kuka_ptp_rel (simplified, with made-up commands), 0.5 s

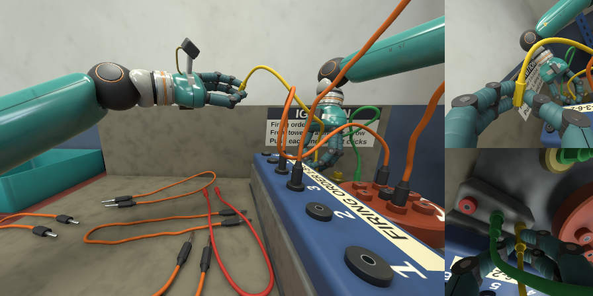R joints 92 60 -81 66 -66 88 -4, 542 -271 943, -19 21 -96, -88 -47 7, 1, tips 0 -12 147, 12 10 146, -12 3 144. L joints 56 29 -27 99 86 -32 24, 560 -70 1120, 38 -92 4, -74 -33 -58, 8, tips 0 13 145, 12 -11 147, -12 -13 146. Torso joints 470. Base. Head -4 13. Camera 200 -7 1072, 97 -7 -23, -7 -100 0

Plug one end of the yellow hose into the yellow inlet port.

R: PTP_REL {A1 -3.29, A2 -4.47, A3 3.64, A4 -14.41, A5 7.68, A6 7.25, A7 -14.22}
R: GRIP(0.0)
R: SET_thumb({thumb_x 0.0, thumb_y 6.1, thumb_z -3.7})
R: SET_index({index_x 0.0, index_y 1.9, index_z 0.1})
R: SET_middle({middle_x 0.0, middle_y 11.1, middle_z 5.3})
L: PTP_REL {A1 -0.14, A2 0.08, A3 0.05, A4 0.13, A5 0.06, A6 -0.01, A7 -0.04}
L: GRIP(0.0)
